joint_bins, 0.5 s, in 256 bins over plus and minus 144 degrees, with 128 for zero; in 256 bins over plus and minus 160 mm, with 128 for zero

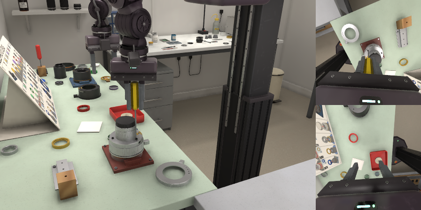R joints 88 49 -115 115 -67 -12 64, 386 -199 182, 1 0 -100, -100 1 -1, 62. L joints 80 40 -105 111 -73 -15 46, 390 138 178, 0 0 -100, 91 -41 0, 20. Torso joints 913. Base. Camera 611 774 471, -38 -84 -40, -91 41 1

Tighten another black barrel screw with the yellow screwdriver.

128 128 128 128 128 128 128 144 127 128 128 129 128 127 185 0 128 128 128 128
